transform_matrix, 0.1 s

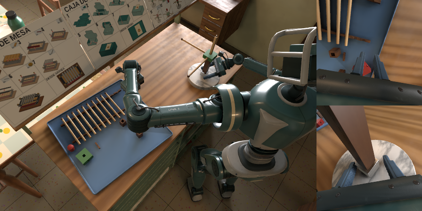R 497 119 860, 3 85 -52, 100 -4 0, 67. L 317 554 936, 0 -1 -100, 57 -82 1, 22. Base. Camera -382 544 1916, 53 -10 -84, -11 -99 4
right matrix: 0.018 0.999 0.031 0.497 0.523 -0.036 0.852 0.119 0.852 0.001 -0.523 0.860; gripper: 0.067
left matrix: 0.821 0.571 0.004 0.317 0.571 -0.821 -0.006 0.554 0.000 0.007 -1.000 0.936; gripper: 0.022
base: 0.000 0.000 0.000

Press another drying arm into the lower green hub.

right matrix: 0.017 0.999 0.028 0.495 0.571 -0.033 0.820 0.115 0.821 0.002 -0.571 0.833
left matrix: 0.831 0.556 -0.002 0.292 0.556 -0.831 -0.006 0.603 -0.005 0.004 -1.000 0.915
